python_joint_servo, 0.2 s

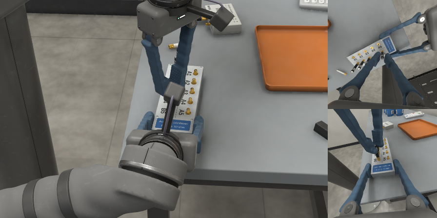R joints 20 24 -24 102 -121 108 -103, 404 -22 24, -28 86 -42, 95 31 0, 69. L joints 114 14 -119 117 -97 71 -124, 384 7 83, 0 0 -100, -33 -94 0, 13. Camera 694 -627 604, -35 69 -63, 90 45 -1
right.servo_j([0.345, 0.410, -0.420, 1.779, -2.112, 1.893, -1.796])
right.gripper.move(0.069)
left.servo_j([1.995, 0.238, -2.069, 2.050, -1.688, 1.238, -2.173])
left.gripper.move(0.013)

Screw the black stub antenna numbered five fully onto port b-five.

right.servo_j([0.345, 0.411, -0.420, 1.779, -2.112, 1.894, -1.798])
right.gripper.move(0.059)
left.servo_j([1.973, 0.250, -2.047, 2.051, -1.715, 1.269, -1.557])
